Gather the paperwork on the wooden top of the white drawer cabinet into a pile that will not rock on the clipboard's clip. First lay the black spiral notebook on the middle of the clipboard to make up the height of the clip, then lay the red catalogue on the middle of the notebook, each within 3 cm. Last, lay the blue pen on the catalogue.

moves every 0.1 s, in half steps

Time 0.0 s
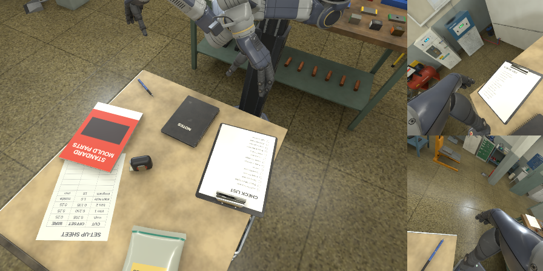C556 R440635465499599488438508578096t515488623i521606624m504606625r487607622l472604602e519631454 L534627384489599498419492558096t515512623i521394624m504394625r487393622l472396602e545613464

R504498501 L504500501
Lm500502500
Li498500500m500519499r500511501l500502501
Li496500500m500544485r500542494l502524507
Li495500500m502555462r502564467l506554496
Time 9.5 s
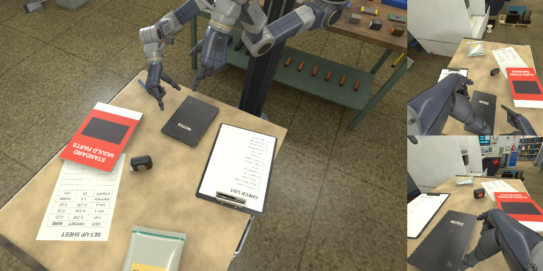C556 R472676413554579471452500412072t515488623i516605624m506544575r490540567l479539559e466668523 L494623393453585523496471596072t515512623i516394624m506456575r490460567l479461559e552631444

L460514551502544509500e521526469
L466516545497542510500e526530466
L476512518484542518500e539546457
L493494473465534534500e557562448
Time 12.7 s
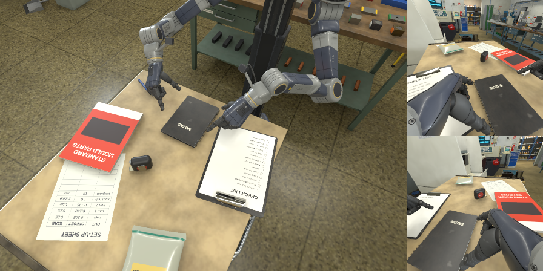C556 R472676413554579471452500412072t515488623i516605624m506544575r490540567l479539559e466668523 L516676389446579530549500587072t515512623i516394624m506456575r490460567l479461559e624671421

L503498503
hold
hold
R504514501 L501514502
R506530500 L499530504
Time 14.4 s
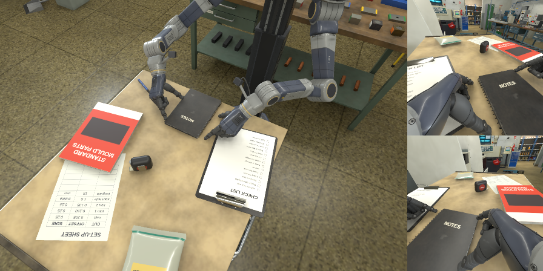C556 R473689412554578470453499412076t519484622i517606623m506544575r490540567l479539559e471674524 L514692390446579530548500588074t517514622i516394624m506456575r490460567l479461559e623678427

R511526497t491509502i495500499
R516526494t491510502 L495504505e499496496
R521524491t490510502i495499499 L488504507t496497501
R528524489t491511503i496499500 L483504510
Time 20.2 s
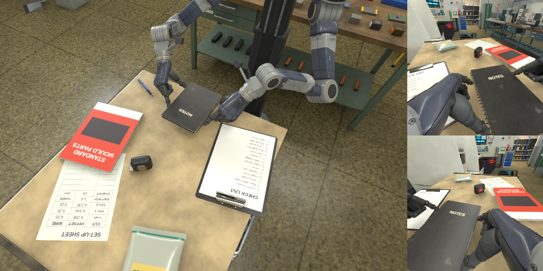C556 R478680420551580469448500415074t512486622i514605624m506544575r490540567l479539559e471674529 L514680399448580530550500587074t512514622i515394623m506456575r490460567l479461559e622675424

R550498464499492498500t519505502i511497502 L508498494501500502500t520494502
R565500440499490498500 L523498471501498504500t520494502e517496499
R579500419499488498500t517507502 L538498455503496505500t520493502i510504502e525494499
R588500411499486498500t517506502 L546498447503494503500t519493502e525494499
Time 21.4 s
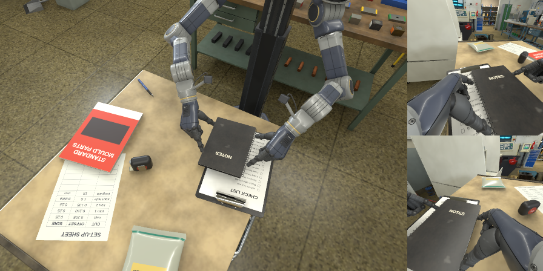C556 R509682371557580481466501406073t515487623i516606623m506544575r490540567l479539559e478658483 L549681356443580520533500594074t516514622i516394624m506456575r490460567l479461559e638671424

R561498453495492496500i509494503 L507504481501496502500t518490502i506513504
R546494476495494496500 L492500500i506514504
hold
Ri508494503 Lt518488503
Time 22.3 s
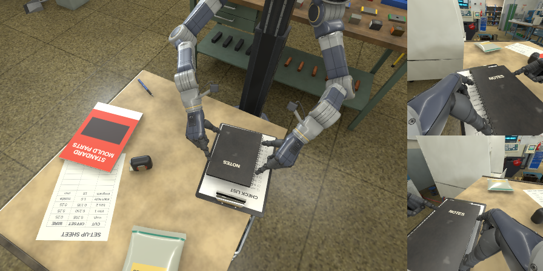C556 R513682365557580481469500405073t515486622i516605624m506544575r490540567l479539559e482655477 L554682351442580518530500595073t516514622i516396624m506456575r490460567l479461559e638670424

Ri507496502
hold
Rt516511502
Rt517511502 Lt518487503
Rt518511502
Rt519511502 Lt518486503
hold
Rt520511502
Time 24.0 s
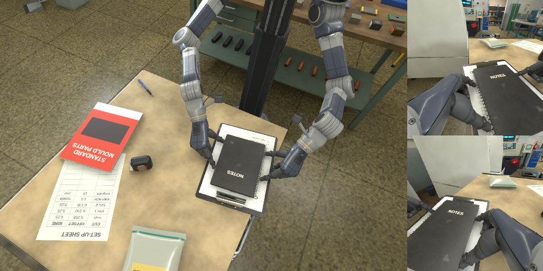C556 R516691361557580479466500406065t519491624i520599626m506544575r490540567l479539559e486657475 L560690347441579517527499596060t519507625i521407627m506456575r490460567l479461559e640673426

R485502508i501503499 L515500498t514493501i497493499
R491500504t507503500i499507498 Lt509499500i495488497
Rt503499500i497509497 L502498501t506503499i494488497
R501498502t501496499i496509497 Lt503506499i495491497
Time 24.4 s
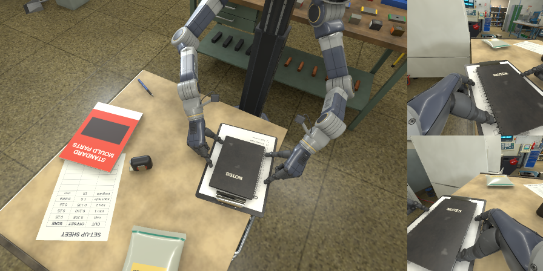C556 R513691362557579478464500407061t526497626i521602625m506544575r490540567l479539559e485658476 L562691346440579515526500597060t529501626i518398625m506456575r490460567l479461559e640673427

Rt500495499i496506497 Lt500507498i496494498
Rt496494499i497505498 Lt498508498
Rt495494498i497503498 Lt496508498i498498499
Rt493495498i496503498 Lt490506498
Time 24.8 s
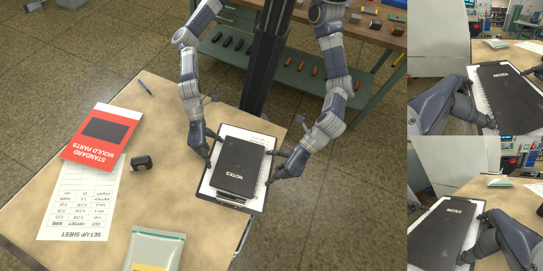C556 R514691362557579478464500407070t523491624i517607623m506544575r490540567l479539559e485658476 L562691346440579515525500597070t528510624i515393623m506456575r490460567l479461559e640673427

R495496505t493497499 L504496501t489503499
R488492507 L511492499t490501500i499500500
R478478510i498499500 L515476498i500501500
R471456515499500502500t498500500i500498501 L513456499i501502501
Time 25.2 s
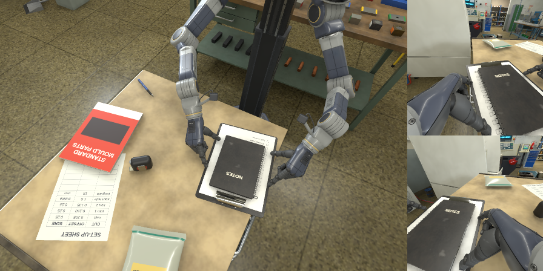C556 R511689362557579478464500407073t516488623i513608622m506544575r490540567l479539559e483657477 L564689346440579515525500597074t516513623i514393623m506456575r490460567l479461559e641673427

R459442521501500504500t499500500i501498502 L495442511
R445438532502498507500i502498501 L465438527i501501501e498476479
R434448543504498507500 L437450540
R422464548505498510500e460478530 L420468548501502498500
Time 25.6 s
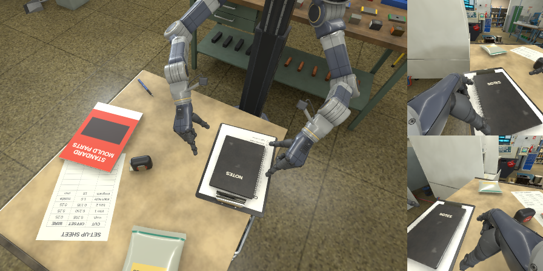C556 R500677369553582479464500407071t515488623i515603625m506544575r490540567l479539559e476653481 L557677350440579515525500597073t515513623i515394624m506456575r490460567l479461559e641669424

R412482552505498512500e462484533 L410482553
R410492553504498514500e465490536 L409492555
R412496554506498514500e471492535 L409498557502500501500
R412496554507498512500e474490532 L409498557
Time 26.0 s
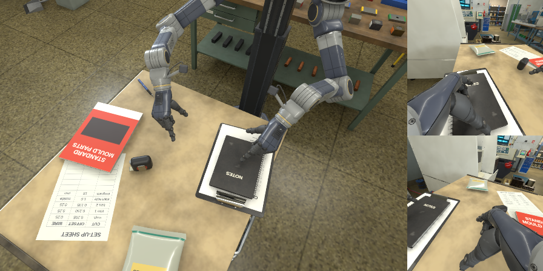C556 R480675380545588483465500406070t515488623i515601625m506544575r490540567l479539559e468651490 L537675362441579517526499597073t515513623i515394624m506456575r490460567l479461559e633669421

R414496554505496512500e474488532 L409498557500502500500
R412498554504496514500 L409498555
R412498554506498514500 L409498555
R412498554506498514500 L409500555502500501500e439488489
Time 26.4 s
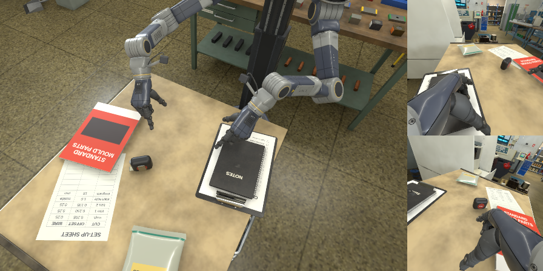C556 R460675392536592488467501405070t515488623i515601625m506544575r490540567l479539559e463649498 L517675374441579517526499596073t515513623i515394624m506456575r490460567l479461559e621668418

R412498554506498514500 L411500556e436482490
R412496554504498514500 L411498556500502500500e433482493
R412496554504498514500 L411498556e428482498
R414498554507498512500 L411498556e425480501
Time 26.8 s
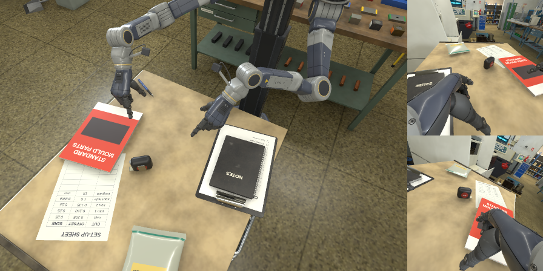C556 R439675404526596492469501405070t515488623i515601625m506544575r490540567l479539559e459646504 L497675386442579519527498596073t515513623i515394624m506456575r490460567l479461559e606664417

R414496552506498514500 L411498556e423478507
R414498552506498514500 L412498554502500501500e421476513
R414498552504498514500 L412498554e420474517
R416496553504498514500 L414498554e421472523
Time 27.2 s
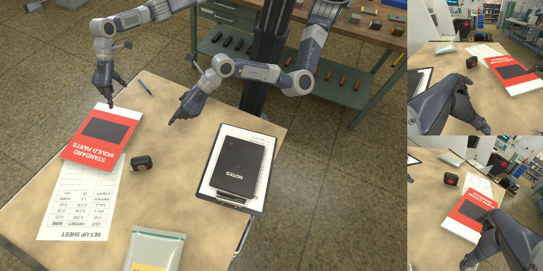C556 R419675416517599497470502405070t515488623i515601625m506544575r490540567l479539559e456641507 L476675398442579520528497596073t515513623i515394624m506456575r490460567l479461559e589659419

R417500551506500514500 L416502553500502500500e423472530
R422506548504498514500 L419506552e427472535
R434520541505498512500 L431520545e435480538
R448536535504500509500 L446536535e450490538
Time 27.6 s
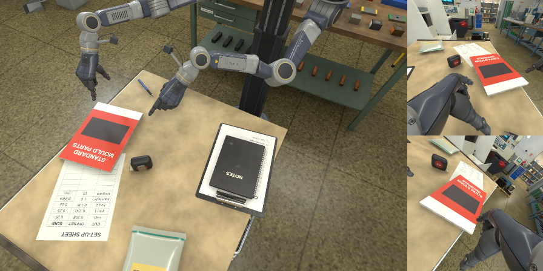C556 R400677426508600501471503404070t515488623i515601625m506544575r490540567l479539559e455636506 L458677409442579520529496596073t515513623i515394624m506456575r490460567l479461559e573653427

R464538523502500507500 L464542523e466498532
R479532515503500505500 L481534515
R494518507 L493520509
R503506505
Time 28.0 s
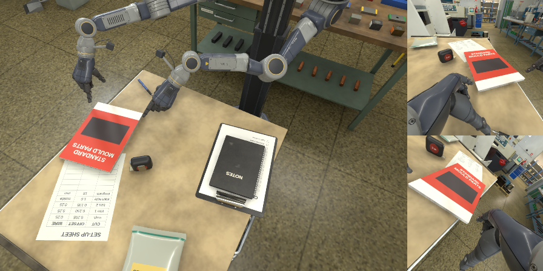C556 R394684430505600502471504404070t515488623i515601625m506544575r490540567l479539559e456636503 L451685413442579520529496596073t515513623i515394624m506456575r490460567l479461559e568653432

R505498504499500502500 L504500501
hold
hold
hold
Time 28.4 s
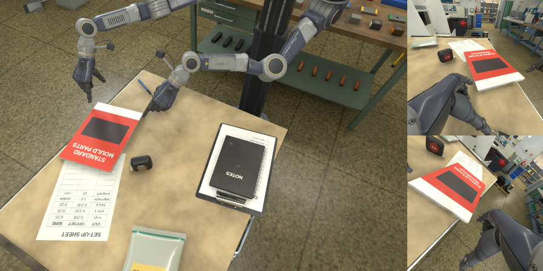C556 R394685430504600502471503404070t515488623i515601625m506544575r490540567l479539559e456636504 L451685413442579520529497596073t515513623i515394624m506456575r490460567l479461559e568653432

hold
hold
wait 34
R506498500 L505496497509500498500
R509502498 L504496495516500496500
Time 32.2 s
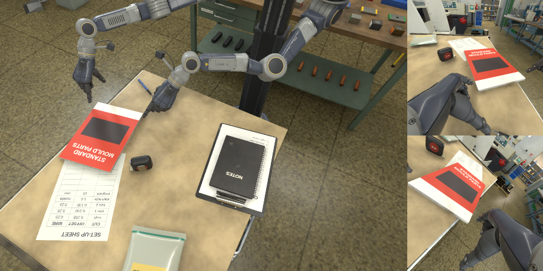C556 R394685430504600502471503404070t515488623i515601625m506544575r490540567l479539559e456636504 L451685413443579524528492596073t515513623i515394624m506456575r490460567l479461559e568653432

R511518497 L501508498514500496500
R513532499 L495524503509500498500
R519526499 L490524505
R523514498 L488514507
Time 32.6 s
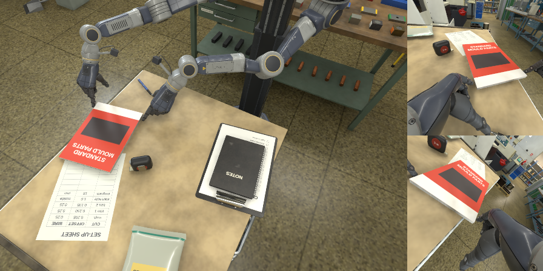C556 R396690429504600502471503404070t515488623i515601625m506544575r490540567l479539559e457640505 L449689413444578528528486595073t515513623i515394624m506456575r490460567l479461559e565652434

R526504497 L483502508500500500500
R526498495 L483498508
R523496494i502505499 L487494509
R519494493i505506499 L491484508i505502501
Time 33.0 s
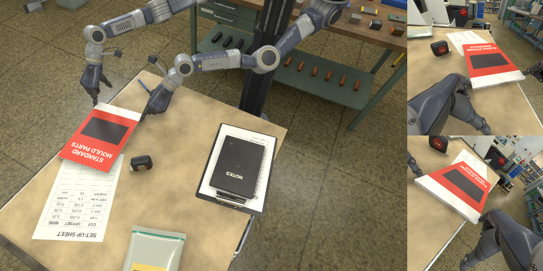C556 R399691429504600502469503405071t515488623i510603624m506544575r490540567l479539559e457644508 L446689413444579527526486595074t515513623i510390621m506456575r490460567l479461559e561649437

R518492495i506506499 L497466510i506504502
R521488500501496498500i508504500 L504452514501506502500i507506503
R537486515502500499500 L517458520499512504500i507508504
R554488528505504497500i509501501e494518550 L532476528499516504500i508509505
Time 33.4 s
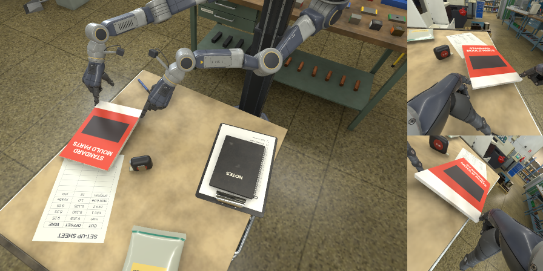C556 R402689431504600504467505406073t515488623i511607623m506544575r490540567l479539559e456645512 L449683414445579528528486595075t515513623i510390621m506456575r490460567l479461559e563648435

R563492535507506496500i510500501 L539488532499518502500i509510505e540522470
R565494535507508496500i510500501 L541490532499520502500i510510505e539524474
R567496534507508496500i510500501 L541492530501520504500i510510504e539530480
R566494531505506495500i510499501 L539496530501520504500i511509504e538528484
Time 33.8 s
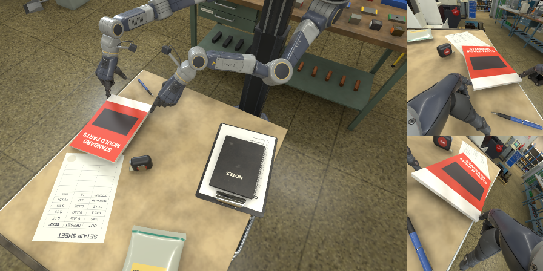C556 R413689440507599509457511410073t515488623i513608622m506544575r490540567l479539559e456650526 L459682418448579533536486592073t515513623i511394623m506456575r490460567l479461559e573655428

R557496525504504495500i510498502 L531506530501518502500i511509504
R547500518504500495500i511498502 L521516527501516502500i512508503
R534502505503496497500 L509526521
R520502497i511497502 L499528516i512509503
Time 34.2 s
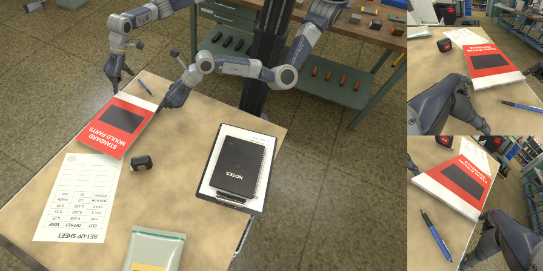C556 R419689444508599511453513413073t515488623i514607623m506544575r490540567l479539559e457652532 L464686420450579535540485590072t515513623i513394623m506456575r490460567l479461559e579660427

R504502499 L505520510
R493498504i511497502 L518506503
R486486504 L522490496i508510503
R480478498495494496500i507499500 L519478485497508503500i506509502
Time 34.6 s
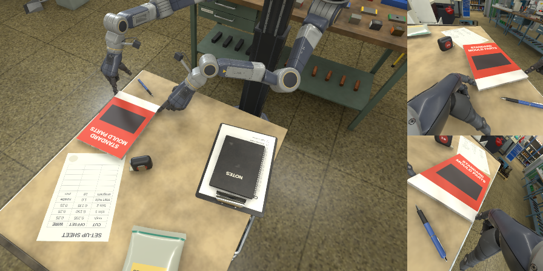C556 R416688445510599511455514412071t515488623i524604625m506544575r490540567l479539559e456651531 L467688419450578537543486589068t515513623i524403626m506456575r490460567l479461559e582663427

R470478473487496488500i501501500 L501480459493506504500i503506501
R463486446480498482500i496502499 L481490436490504505500i494494499
R461494433477500479500i491502499 L470496431490504505500i491489497e475466493
R463498433477500479500 L468498430490502505500i491490497
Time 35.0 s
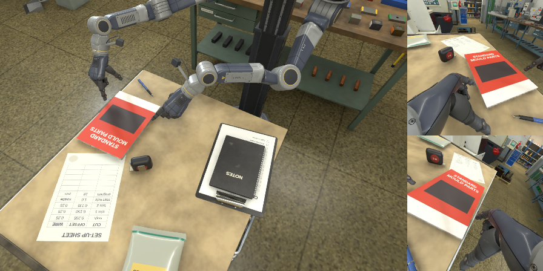C556 R409685435522598498457508410072t515488623i521605624m506544575r490540567l479539559e456647519 L464686408448579534546492589070t515512623i520399626m506456575r490460567l479461559e580659425

R470498446480500484500i495501499 L475496443490500505500
R480496461484500489500 L484496460493500504500
R485496471486500492500i499500500 L488496470495500505500
R495496480490502493500 L494498477495500503500
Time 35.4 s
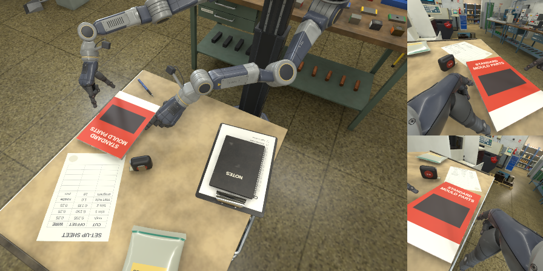C556 R402685423533593485458500409072t515488623i516606624m506544575r490540567l479539559e457638502 L458686396446579529547499588071t515512623i515397625m506456575r490460567l479461559e575654426

L499498489
R504498501
L503498503
hold
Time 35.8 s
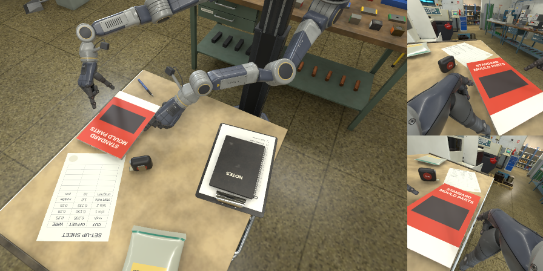C556 R402685423534593484457500410072t515488623i516605624m506544575r490540567l479539559e458635498 L457686395446579529547500588071t515512623i515397625m506456575r490460567l479461559e574653426

hold
hold
hold
R510496503 L506498502
hold
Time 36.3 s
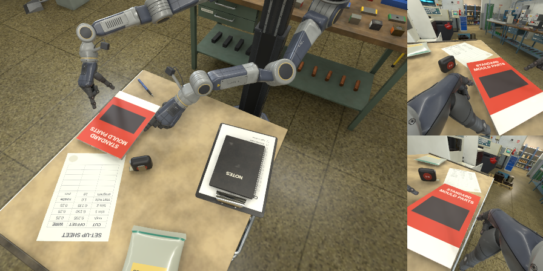C556 R402685422534593484457500410072t515488623i516605624m506544575r490540567l479539559e458636499 L458686395446579529547500588071t515512623i515397625m506456575r490460567l479461559e574653426

hold
hold
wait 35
R513512499502496507500 L505512505500498500500
R518524495505494512500 L502524509500496500500
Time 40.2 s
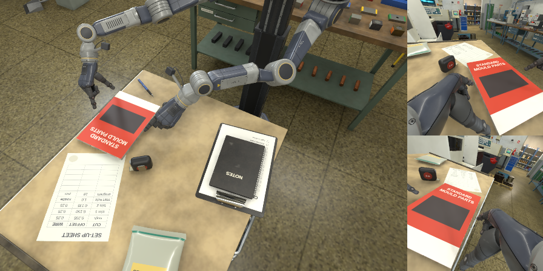C556 R403686422532593485458500409072t515488623i516605624m506544575r490540567l479539559e458638500 L458687396446579528546500589071t515512623i515396624m506456575r490460567l479461559e574654426

R518526495504496509500 L497526512
R521520493503498505500 L493520510
R525512493501500502500 L486510513
R529500492 L482502513500498500500
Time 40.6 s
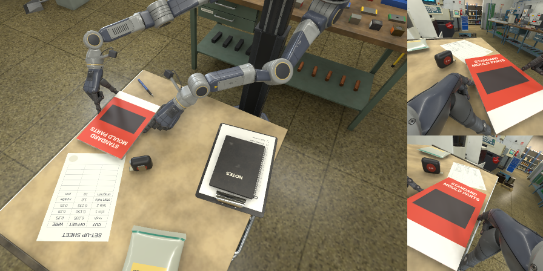C556 R406691420528595488460500408072t515488623i514606624m506544575r490540567l479539559e459644503 L455691397445579528545500589073t516513622i515396624m506456575r490460567l479461559e572654429

R529496492i501500500 L479500515i500498499
R530492488 L479494517t500498501i502498500
R527474487t505499500i506499501e495492503 L482478518t503497502i504497500
R527450485t507499500i507499501 L485454516t507496502
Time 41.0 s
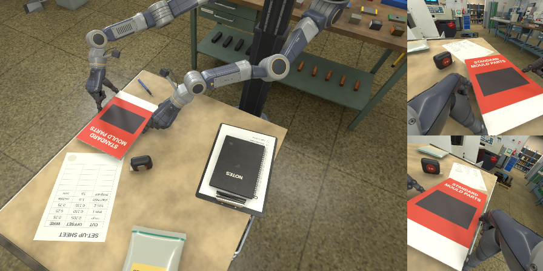C556 R408689420527596488457500410071t510489623i510606623m506544575r490540567l479539559e458646506 L453690398446580526543499590073t508514622i510395623m506456575r490460567l479461559e569652430

R527424487t508499500i508499502 L487422517t510497502i506498500
R527412491t509499500i509498502 L490402520t512497502i507498500e491460489
R529416494t510499500i510498502 L490406522t514496502i508498500
R527434491t512498500i511497502 L490426522t516496502i509498500
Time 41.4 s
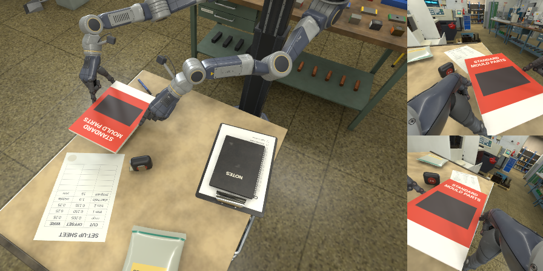C556 R408676420526596488457500410072t510489623i510607622m506544575r490540567l479539559e456639508 L453677397446580526542499591073t507513622i510395623m506456575r490460567l479461559e569646427

R524462488t512498500i512496503 L488454521t516496502
R525484486t513498500i513496503 L486478519t517495502i510497500
Rt514498500i514496503 Lt517494503i511497500
Rt514498500i514495503 Lt518493503i512496500
